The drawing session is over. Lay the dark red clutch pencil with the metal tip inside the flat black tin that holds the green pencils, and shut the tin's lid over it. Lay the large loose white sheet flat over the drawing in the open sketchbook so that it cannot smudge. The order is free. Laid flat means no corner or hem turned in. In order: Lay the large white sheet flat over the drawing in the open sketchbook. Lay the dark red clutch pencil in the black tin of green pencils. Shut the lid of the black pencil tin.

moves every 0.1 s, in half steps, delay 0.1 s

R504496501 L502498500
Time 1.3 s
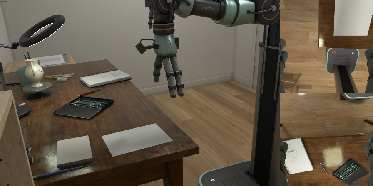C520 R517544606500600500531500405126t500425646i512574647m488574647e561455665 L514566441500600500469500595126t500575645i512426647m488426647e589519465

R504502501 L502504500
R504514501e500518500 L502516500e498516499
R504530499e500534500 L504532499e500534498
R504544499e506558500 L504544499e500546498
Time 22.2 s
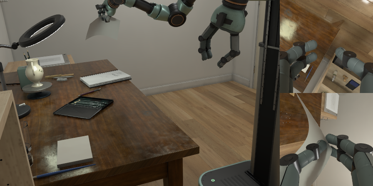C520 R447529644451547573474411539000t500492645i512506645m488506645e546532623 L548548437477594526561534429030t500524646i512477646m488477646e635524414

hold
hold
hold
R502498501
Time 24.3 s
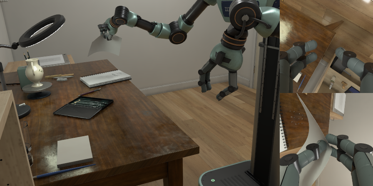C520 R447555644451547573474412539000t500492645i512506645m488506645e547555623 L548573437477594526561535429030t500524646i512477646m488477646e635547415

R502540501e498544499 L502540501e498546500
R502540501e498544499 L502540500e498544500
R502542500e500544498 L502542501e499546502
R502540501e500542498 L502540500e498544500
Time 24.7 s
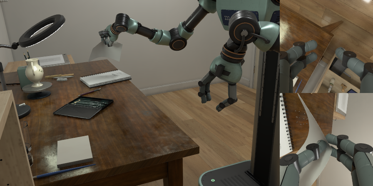C520 R447564644451547573474412539000t500492645i512506645m488506645e547564623 L548582437477594526561535429030t500524646i512477646m488477646e635556415

R502540501e500544498 L502540501e498544500
R502538501e498542499 L502540500e498544500
R502540500e497544497 L502540501e498544500
R502534500e495540497 L502534500e498540499
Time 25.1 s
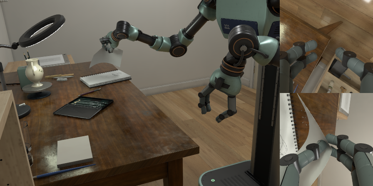C520 R447572644451547573474412539000t500492645i512506645m488506645e547572623 L548591437477594526561535429030t500524646i512477646m488477646e635564415

R502526500e496536499 L502524500e495534495
R502512501e496522499 L502512500e495522497
hold
hold
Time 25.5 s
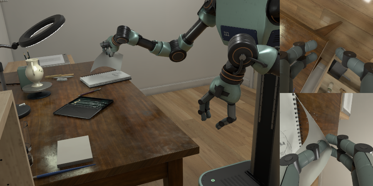C520 R447577644451547573474412539000t500492645i512506645m488506645e546579623 L548596437477594526561535429030t500524646i512477646m488477646e635571414

L502500501
hold
hold
hold
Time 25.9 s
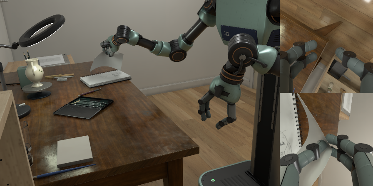C520 R447577644451547573474412539000t500492645i512506645m488506645e546579623 L548596437477594526561534429030t500524646i512477646m488477646e635571414

R502498500
hold
R500506502500494500500
R501516504500488500500
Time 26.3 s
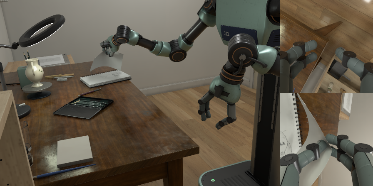C520 R447577644450547573474412539000t500492645i512506645m488506645e546579623 L548596437477594526561534429030t500524646i512477646m488477646e635571414

R505528503500484500500
R507536496500484500500
R513546484500488500500
R517552471
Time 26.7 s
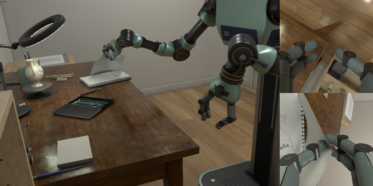C520 R447584643443547568470412536000t500492645i512506645m488506645e551580628 L548596438477594526561535429030t500524646i512477646m488477646e635571414

R521556462498498499500
R522556457
R523554459498500499500
R523552461498500499500
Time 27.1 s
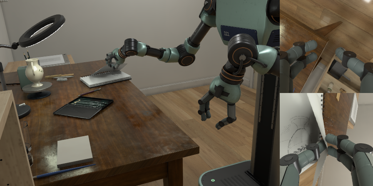C520 R451595635442548566468412536000t500492645i512506645m488506645e557586624 L548596437477594526561534429030t500524646i512477646m488477646e635571414

R520546466497500497500
R517536471
R510522483
R504508493
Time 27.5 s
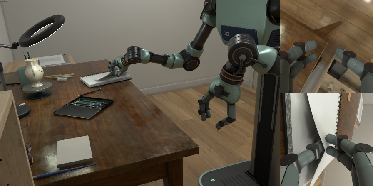C520 R455604628443550565467413537000t500492645i512506645m488506645e562591616 L548596437477594526561535429030t500524646i512477646m488477646e635571414

hold
hold
Rt500496501i500505501m500505501
Rt500487501i500513501m500513501
Ri500513501m500513501
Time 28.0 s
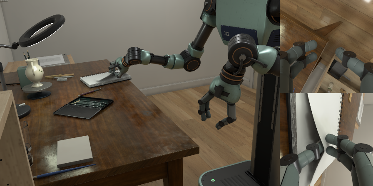C520 R455605628443550565467413537000t500492645i512507646m488507646e562592615 L548596437477594526561535429030t500524646i512477646m488477646e635571414

hold
hold
hold
hold
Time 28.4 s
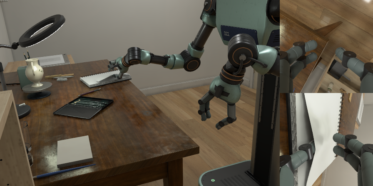C520 R455605628443550565467413537023t500479646i512520647m488520647e562592615 L548596437477594526561535429030t500524646i512477646m488477646e635571414

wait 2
R512498491
R523498478
R534494465498500499500
R539486457496500499500
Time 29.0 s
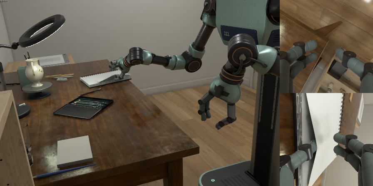C520 R458605625443550565467413537024t500479646i512520647m488520647e564593614 L548596437477594526561534429030t500524646i512477646m488477646e635571414

R535456460490500492500
R529426468484500485500
R517420479482500484500
R512436489484500487500
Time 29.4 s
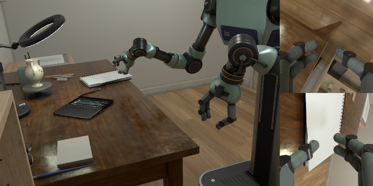C520 R465595617447559561461419544024t500479646i512520647m488520647e564594611 L548596437477594526561535429030t500524646i512477646m488477646e635571414

R507464496
R504482499497500497500
hold
hold
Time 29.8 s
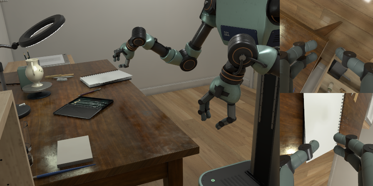C520 R466589616450565557457424548024t500479646i512520647m488520647e557591613 L548596437477594526561535429030t500524646i512477646m488477646e635571414

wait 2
Rt500498500i500502500m500502500
Rt500488503i500512503m500512503
Rt500471505i500531505m500531505
Rt500456502i500541502m500541502
Rt500459498i500539498m500539498
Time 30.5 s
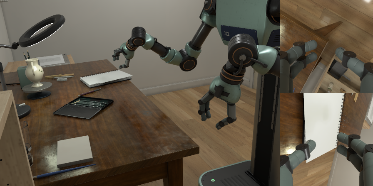C520 R466589616450565557457424548045t500468649i512531650m488531650e557591613 L548596437477594526561535429030t500524646i512477646m488477646e635571414

Rt500473495i500529495m500529495
Rt500486495
hold
hold
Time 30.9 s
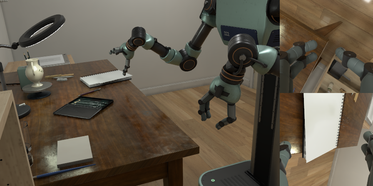C520 R466589616450565557457424548126t500428647i512571648m488571648e557591613 L548596437477594526561535429030t500524646i512477646m488477646e635571414

Rt500498500
Rt500499500i500500499m500500499
R493500496495500497500t500513500i500491500m500491500
R483502488490500492500t500512500i500488500m500488500
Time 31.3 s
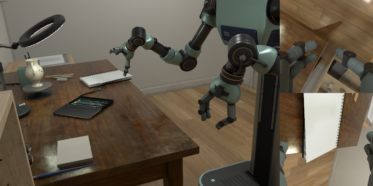C520 R466589616450565557457424548126t500425645i512574647m488573647e557591613 L548596437477594526561535429030t500524646i512477646m488477646e635571414

R467506477483500488500t500511500i500488500m500488500
R457508469477498483500t500507499i500489499m500489499
R450510465472498478500t500506500i500489500m500489500
R448512464469498477500t500506500i500489500m500489500
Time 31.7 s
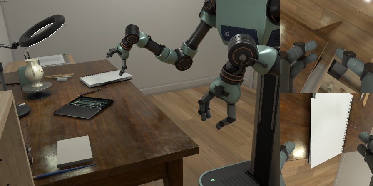C520 R460590611455574550451433556104t500438646i512559647m488559647e549587609 L548596437477594526561535429030t500524646i512477646m488477646e635571414

R445514462469498477500t500506500i500488500m500488500
R445518462470498479500t500507500i500488496m500488496
R445526460470498479500t500508500i500488492m500488492
R445534462470500479500t500508499i500487485m500487485
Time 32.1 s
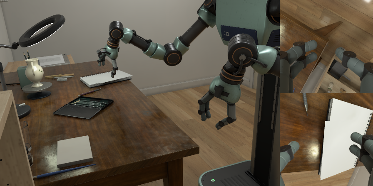C520 R449594603469590532441455567083t500446646i512546646m488545646e535578602 L548596437477594526561535429030t500524646i512477646m488477646e635571414

R450538463470500479500t500509497i500489487m500489487
R452540467470500481500t500509494i500490491m500490491
R460536473476498485500t500509491i500490497m500490497
R468528479481498488500t500512487i500493499m500494499
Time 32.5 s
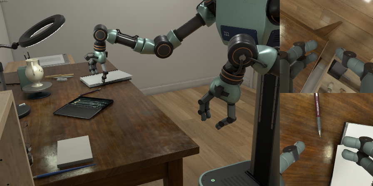C520 R438602595484598513436480574057t500456643i512530631m488530631e524566597 L548596437477594526561535429030t500524646i512477646m488477646e635571414

R482518486488500493500t500511489i500495500m500495500
Rt500509493i500495500m500495500
Rt500506497
Rt500505500
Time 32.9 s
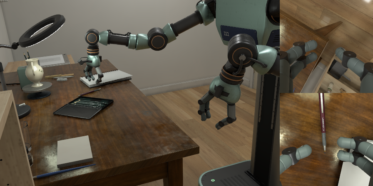C520 R434607591490599503435491575036t500470630i512523631m488523631e519557594 L548596437477594526561535429030t500524646i512477646m488477646e635571414

Rt500505500i500499500
Rt500504500
Rt500506498i500497499m500498499
Rt500500499i500499500m500499500
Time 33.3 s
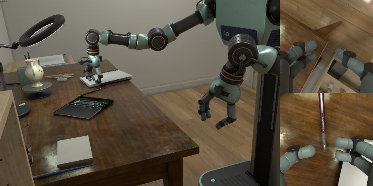C520 R434606591490599503435491575028t500476630i512520631m488520631e519557594 L548596437477594526561534429030t500524646i512477646m488477646e635571414

Rt500503499i500497499m500497499
Rt500500501i500501500m500501500
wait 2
R497518497
R492536492500500498500
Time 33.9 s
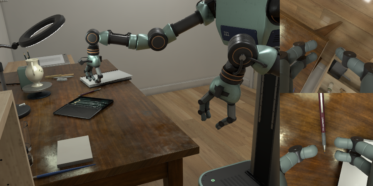C520 R434606591490599503435491575025t500478629i512520630m488520630e519557594 L548596437477594526561535429030t500524646i512477646m488477646e635571414

R491550488
R491552490
R496546493
R500528498
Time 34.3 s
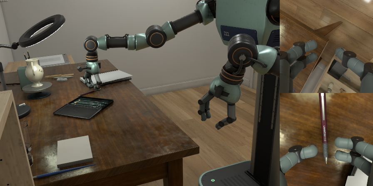C520 R432616589491600503435492575025t500478629i512520630m488520630e516552591 L548596437477594526561535429030t500524646i512477646m488477646e635571414

R504514501
hold
hold
hold
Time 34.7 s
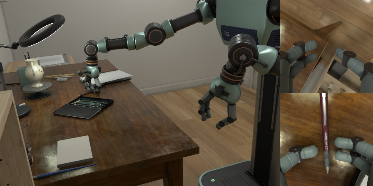C520 R431620589491600503435492575024t500479628i512520630m488520630e516550590 L549596437477594526561535429030t500524646i512477646m488477646e635571414

Rt500504501i500495500m500495500
hold
hold
R503502503t500503501i500495500m500495500
Ri500495500m500495500
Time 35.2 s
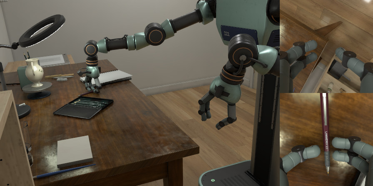C520 R431620589491600503435492575016t500483628i512516630m488516630e516550590 L548596437477594526561535429030t500524646i512477646m488477646e635571414

Rt500502501
Rt500503501i500495500m500495500
Rt500503501i500495500m500495500
Rt500503501
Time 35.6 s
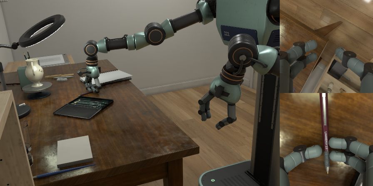C520 R431620589491600503435492575009t500485628i512511630m488511630e515550590 L548596437477594526561535429030t500524646i512477646m488477646e635571414

Rt500501501i500500501m500495500
Rt500501499i500498499m500499499
Rt500502498m500498498
Rt500503498i500496498m500498498
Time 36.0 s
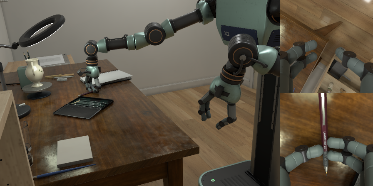C520 R431620589491600503435492575005t500487629i512509631m488508631e515550590 L548596437477594526561535429030t500524646i512477646m488477646e635571414

Rt500503499
Rt500503500
hold
hold
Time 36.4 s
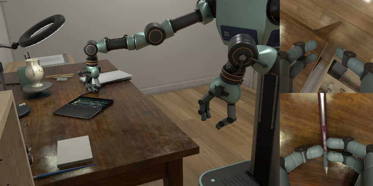C520 R431620589491600503435491575004t500487628i512508630m488508630e515550590 L548596437477594526561535429030t500524646i512477646m488477646e635571414

R505490503
R504474501
R510454498500496500500
R519442487500490502500
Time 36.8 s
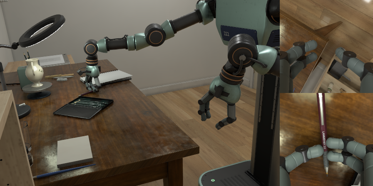C520 R431618589491600503435492575004t500487629i512508630m488508630e516551590 L548596437477594526561534429030t500524646i512477646m488477646e635571414

R532456461501472504500
R537478435501454504500
R540492420499444504500
R537492417499442504500
